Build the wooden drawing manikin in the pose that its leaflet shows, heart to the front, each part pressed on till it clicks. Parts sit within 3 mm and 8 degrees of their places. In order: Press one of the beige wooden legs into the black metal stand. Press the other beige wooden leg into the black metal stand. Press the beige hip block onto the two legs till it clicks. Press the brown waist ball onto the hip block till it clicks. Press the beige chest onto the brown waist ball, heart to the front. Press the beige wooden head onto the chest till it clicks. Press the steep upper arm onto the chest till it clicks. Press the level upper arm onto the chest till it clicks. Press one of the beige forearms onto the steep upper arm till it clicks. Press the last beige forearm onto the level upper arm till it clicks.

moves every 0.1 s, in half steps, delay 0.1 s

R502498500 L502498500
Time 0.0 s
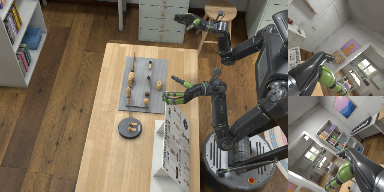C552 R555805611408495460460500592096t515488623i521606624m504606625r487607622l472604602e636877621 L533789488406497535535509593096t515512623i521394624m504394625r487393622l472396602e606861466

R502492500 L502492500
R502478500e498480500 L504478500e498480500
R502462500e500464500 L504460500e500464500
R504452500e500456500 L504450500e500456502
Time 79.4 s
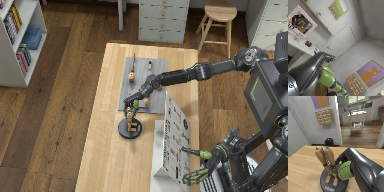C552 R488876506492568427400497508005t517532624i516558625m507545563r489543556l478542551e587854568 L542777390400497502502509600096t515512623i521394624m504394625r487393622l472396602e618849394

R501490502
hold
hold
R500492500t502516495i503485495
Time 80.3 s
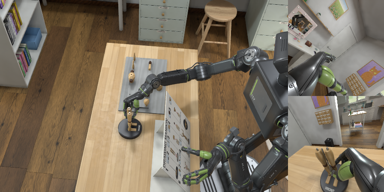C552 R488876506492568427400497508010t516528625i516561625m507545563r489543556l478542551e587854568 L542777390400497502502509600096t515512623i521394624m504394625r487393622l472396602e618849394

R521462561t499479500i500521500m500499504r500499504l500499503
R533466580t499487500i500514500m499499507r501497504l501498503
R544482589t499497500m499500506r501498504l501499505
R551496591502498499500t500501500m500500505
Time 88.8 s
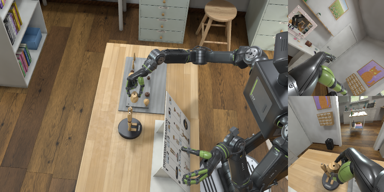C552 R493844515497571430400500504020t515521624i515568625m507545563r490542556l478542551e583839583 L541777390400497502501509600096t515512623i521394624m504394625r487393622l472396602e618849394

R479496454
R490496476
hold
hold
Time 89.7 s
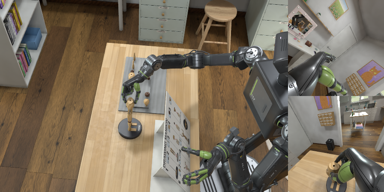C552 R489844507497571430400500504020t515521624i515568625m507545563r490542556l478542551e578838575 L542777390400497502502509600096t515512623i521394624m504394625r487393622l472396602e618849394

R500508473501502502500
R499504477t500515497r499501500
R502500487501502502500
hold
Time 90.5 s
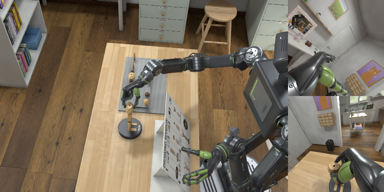C552 R488846502494571430400498507020t514521624i515568625m507545563r489543556l478542551e577840571 L542777390400497502502509600096t515512623i521394624m504394625r487393622l472396602e618849394

R501502502497498497500
R501502502497498497500
R503506501
R504506501
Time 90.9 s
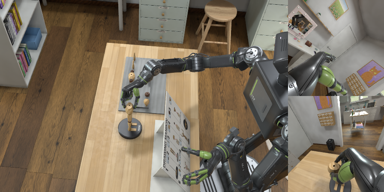C552 R488847502496570429400500505020t514521624i515568625m507545563r489543556l478542551e577840571 L542777390400497502502509600096t515512623i521394624m504394625r487393622l472396602e618849394

R504510499
hold
hold
hold
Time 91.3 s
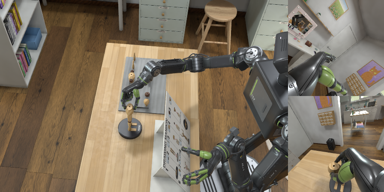C552 R488849502497570429400501505020t514521624i515568625m507545563r489543556l478542551e578841571 L542777390400497502502509600096t515512623i521394624m504394625r487393622l472396602e618849394

R503498501t502525494i504478493m500500501l501500501
R503502501t504536487i506466486
R502506499t504538486i506465485
R500508500t505539485i506464484
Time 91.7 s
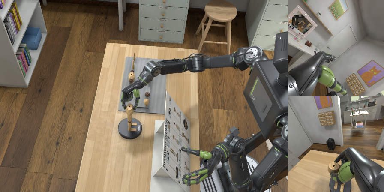C552 R488849502497570429400501505019t514522624i516567625m507545563r489543556l478542551e578841571 L542777390400497502502509600096t515512623i521394624m504394625r487393622l472396602e618849394

R501512497m500500499
R501516497l500500499
R501520497
R501522497
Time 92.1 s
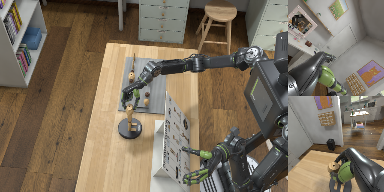C552 R488849502496570428400500505019t515522624i515567625m507545563r489543556l478542551e578841571 L542776390400497502502509600096t515512623i521394624m504394625r487393622l472396602e618849394

R501526497
R501528496503500497500
R501530496
R501532496
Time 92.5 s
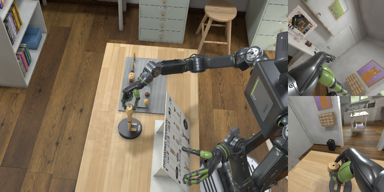C552 R488850502496569428400499505019t517522624i515567625m507545563r489543556l478542551e578841570 L542776390400497502502509600096t515512623i521394624m504394625r487393622l472396602e618849394

R501534496
R499500498501500497500
hold
hold
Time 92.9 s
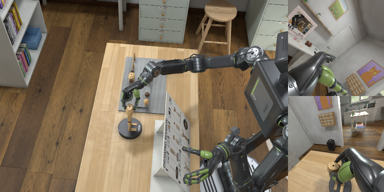C552 R488850502496570428400499505019t516521624i515566625m507545563r489543556l478542551e578841570 L542776390400497502502509600096t515512623i521394624m504394625r487393622l472396602e618849394

R504502499
hold
hold
R503498497501500497500
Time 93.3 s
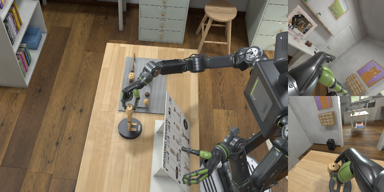C552 R488850502496570428400499505020t515521625i515566625m507545563r489543556l478542551e578841571 L542777390400497502502509600096t515512623i521394624m504394625r487393622l472396602e618849394

R503496497
R501494497
R502490499t506540485
hold
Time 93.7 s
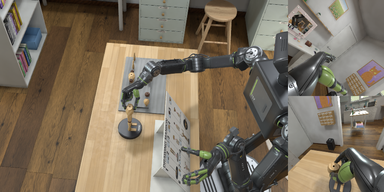C552 R488849502497570429400501505020t515521625i515566625m507545563r489543556l478542551e578841571 L541777390400497502502509600096t515512623i521394624m504394625r487393622l472396602e618849394

hold
R504492499t503521495i503482494
R504494499t500501500i500500501
Rt500498500i500502500
R503494501500500500500t500496500i500504500
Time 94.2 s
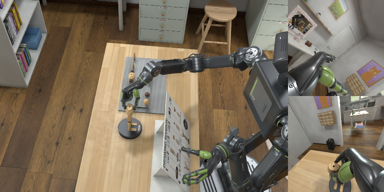C552 R488849502497570429400500505022t514519625i515568626m507545563r489543556l478542551e578841571 L541777390400497502502509600096t515512623i521394624m504394625r487393622l472396602e618849394

R503482516t500492499i500510499m500499503r500499502l500499501
R504468534t501492500i501512500m500499506r500500504l501497503
R512470559500496500500t501497500i501508500m500500506r500499504l500499504
R520486578500492500500i500503500m500500506l501499503
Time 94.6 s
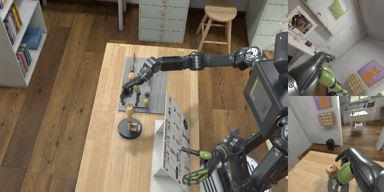C552 R489845507497570429400500505035t515512624i515579625m507543567r490543559l478540553e578839573 L542777390400497502502509600096t515512623i521394624m504394625r487393622l472396602e618849394

R527512586500490500500t500502500m500500506r501497504l501500505
R531532585503486501500r501498504 L503498501
R532542584503484501500t500501500r500499504l500500504
R532542584500484500500
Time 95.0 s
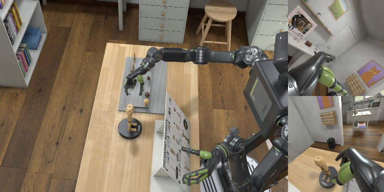C552 R494849525502571430400500496034t515513624i515580625m507543574r490540564l479539558e584840584 L542777390400497502502509600096t515512623i521394624m504394625r487393622l472396602e618849394

R532542582500484500500r500500502
R532542582502484499500r500500501
R532542582502484499500
R532542582501486502500
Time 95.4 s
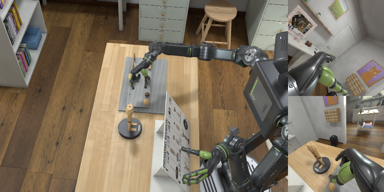C552 R501858544511571431401500485033t515513624i515580625m507544574r490540566l478539560e592841593 L541777390400497502502509600096t515512623i521394624m504394625r487393622l472396602e618849394

R532544582501486502500
R530546577502486499500
R525556553502488499500
R519564528503492501500
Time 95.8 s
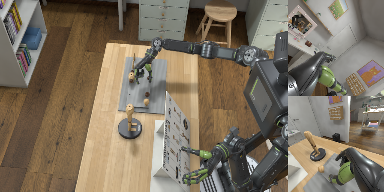C552 R507869562517572432403499475033t515513624i515580625m507544574r490540566l478539560e597841596 L542777391400497502502510600096t515512623i521394624m504394625r487393622l472396602e618849394

R512558505
R506544494
R504524492
R503504495500500500500
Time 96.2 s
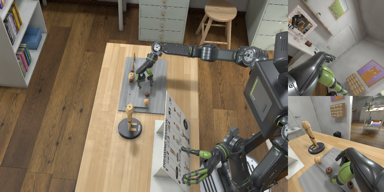C552 R509881563518572433404499472033t515513624i515580625m507544574r490540566l478539560e597845594 L541777390400497502502509600096t515512623i521394624m504394625r487393622l472396602e618849394

hold
hold
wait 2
R507516483t500505500i500495500
R511532469501500497500
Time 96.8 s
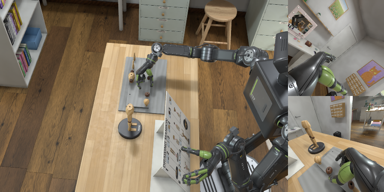C552 R509882562518572433404499472033t515514624i515580625m507544574r490540566l478539560e597845594 L541777391400497502502509600096t515512623i521394624m504394625r487393622l472396602e618849394

R513536467t500505500i500495500
R510530472t500504500i500495500
R509518481t500504500
Rt500504500i500496500
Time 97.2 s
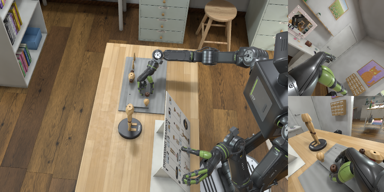C552 R511889556519572434404500472024t515520625i515573625m507544574r490540566l478539560e599849592 L541777390400497502502509600096t515512623i521394624m504394625r487393622l472396602e618849394

Rt500504500i500496500
Rt500505500i500496500
Rt500505500i500496500
Rt500505500i500496500
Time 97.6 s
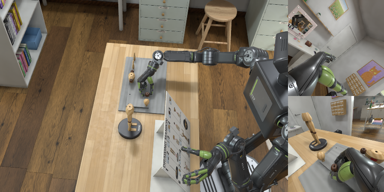C552 R511890556519572434404500472017t516525625i515568625m507544574r490540566l478539560e599849592 L541777391400497502502509600096t515512623i521394624m504394625r487393622l472396602e618849394

Rt499500500i500496500
Ri500495500
Rt500506498i501497499
Rt501512497i501494498m500500497r500500497l501500498
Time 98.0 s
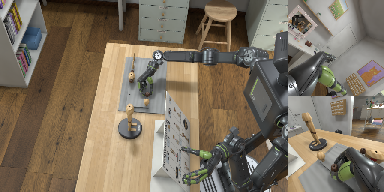C552 R511889556519572434404500472015t515524625i515565626m507544574r490540566l478539560e599849592 L541777390400497502502509600096t515512623i521394624m504394625r487393622l472396602e618849394

Rt501512497i501494498
Ri501493498m500500497r500500497l501500497
R502492499m500500497r500500497
R500472500m500500497r500500497l501500498
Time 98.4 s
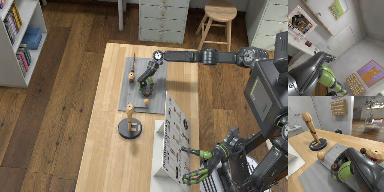C552 R511889556519572434404500472013t516527624i516565625m507544571r490540563l479539557e599849592 L542777390400497502502509600096t515512623i521394624m504394625r487393622l472396602e618849394

R499450496m500500497r500500497l501500498e499480517
R495436483
R489434470t501508499m500500497r500501497l500500498
R479438454
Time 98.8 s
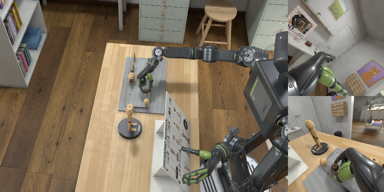C552 R510879554519572434404500472012t515528624i516566625m507544567r490540560l479540555e599846594 L541777391400497502502509600096t515512623i521394624m504394625r487393622l472396602e618849394

R473442441m500500497l500500498
R472444436
R470444438501502502500m500501498r499501499l500501498
R472444437
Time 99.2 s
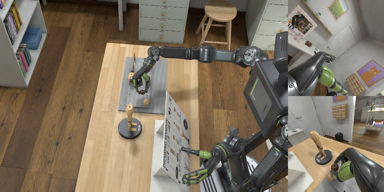C552 R504867541519572434404500472012t516527625i516566625m507544564r490541558l479540552e593843591 L541777390400497502501509600096t515512623i521394624m504394625r487393622l472396602e618849394

R473444439
R471444440501500502500r500501499l500501499
R470446438
R472444437
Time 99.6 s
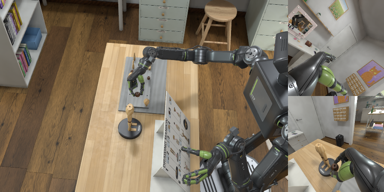C552 R497855528518573434404499473013t516527625i516566625m507545563r490542556l478541551e584840584 L541777390400497502502509600096t515512623i521394624m504394625r487393622l472396602e618849394

R473444439
R473444439503502501500
R473446439
R476452449
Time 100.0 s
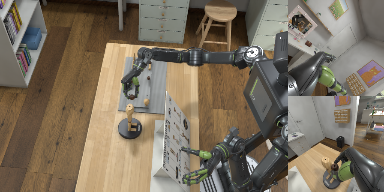C552 R490844514518574435404499473013t516527625i516566625m507545563r490542556l478541551e575833575 L541777390400497502501509600096t515512623i521394624m504394625r487393622l472396602e618849394

R481462460
R491478478
hold
hold
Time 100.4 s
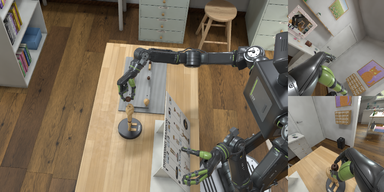C552 R486838507518574435404500473013t516527625i516566625m507545563r490542556l478541551e570828567 L541777390400497502502509600096t515512623i521394624m504394625r487393622l472396602e618849394

hold
hold
R503498501
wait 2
R509502489
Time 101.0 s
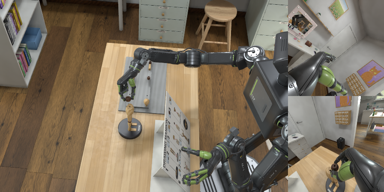C552 R486838507517574435404499473013t516527625i516566625m507545563r490542556l478541551e570828567 L541777390400497502502509600096t515512623i521394624m504394625r487393622l472396602e618849394

R514506477499500503500
R514508472499500504500
R511506476
R508502485
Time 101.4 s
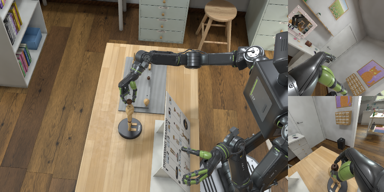C552 R488839504516574434404498473013t516527625i516566625m507545563r490542556l478541551e571830567 L541777390400497502502509600096t515512623i521394624m504394625r487393622l472396602e618849394

R505500494
hold
hold
R503500501499500503500t502508498r500501500
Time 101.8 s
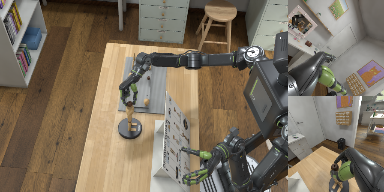C552 R489840502516574434404497473013t516527625i516566625m507545563r490542556l478541551e571831567 L541777390400497502502509600096t515512623i521394624m504394625r487393622l472396602e618849394

R502502499
R502506499501500502500
R502508499
R503510501
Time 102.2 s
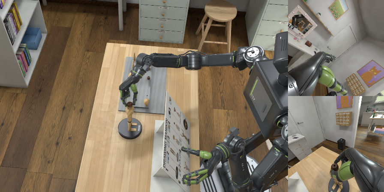C552 R489841501515574434404496473013t517528624i516566625m507545563r490543556l478541551e572832567 L542777390400497502502509600096t515512623i521394624m504394625r487393622l472396602e618849394

R503510501
hold
hold
Rt500506499i500494499
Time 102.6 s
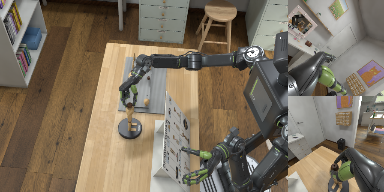C552 R489843502515574434404496473013t517527624i516565625m507545563r490543556l478541551e572833567 L542777390400497502502509600096t515512623i521394624m504394625r487393622l472396602e618849394

Rt500502500i500498500
Rt500499500i500501500
Rt500497500i500503500
Rt500496500i500504500
hold
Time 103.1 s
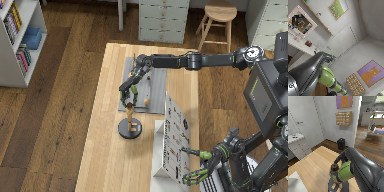C552 R489843502515574434404496473017t517525625i515568625m507545563r490543556l478541551e572833567 L541777390400497502502509600096t515512623i521394624m504394625r487393622l472396602e618849394

Rt499498500m500499504r500499502l501499502
Ri500501500m500499506r500500504l501498505
Rm499500506r500499503l500499504
Rt499500500i500501500m499500506r500497504l500499502
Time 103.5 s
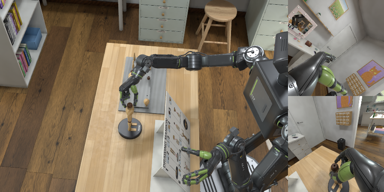C552 R489843502515574434404496473020t516522625i515570625m507544568r490542559l479540554e572833567 L542777390400497502502509600096t515512623i521394624m504394625r487393622l472396602e618849394

R504494501m500500505r500498504l500499504
R507478502m500499503r500498504
R513464502m500500502r500500502l501500503
R525472507r500500502
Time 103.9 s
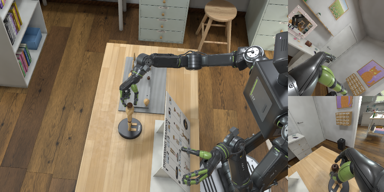C552 R489840502515574434404496473020t516522625i515571625m506543573r490540564l478539558e572833567 L541777390400497502502509600096t515512623i521394624m504394625r487393622l472396602e618849394

R537488512l500500501
R528498510r500500502l500500501
hold
hold
